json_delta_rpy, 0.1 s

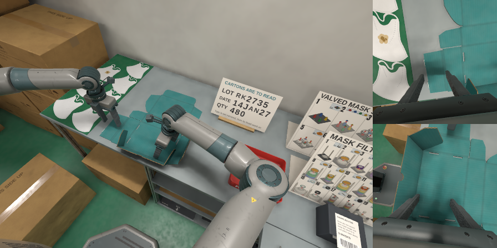R 594 -7 17, -1 24 -97, 100 5 0, 99. L 596 271 39, 0 -6 -100, 5 -100 6, 70. Base. Camera 245 -236 750, 57 19 -80, 41 -91 7

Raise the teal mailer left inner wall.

{}
